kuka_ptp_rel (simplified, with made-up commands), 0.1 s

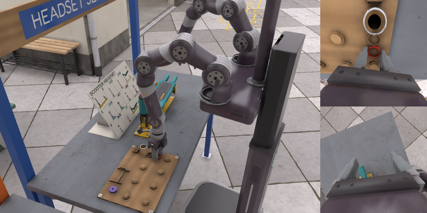R joints 10 35 44 78 -66 35 -41, 451 -375 211, 2 -54 -84, -100 -2 0, 94. L joints 15 59 48 88 0 -15 165, 299 252 17, 1 0 -100, 0 -100 0, 36. Torso joints 832. Base. Camera -263 1145 1008, 43 -71 -55, -86 -51 -1

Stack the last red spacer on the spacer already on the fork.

L: PTP_REL {A1 -0.44, A2 -2.54, A3 -0.03, A4 2.06, A5 0.03, A6 0.57, A7 -0.10}
L: GRIP(24.6)
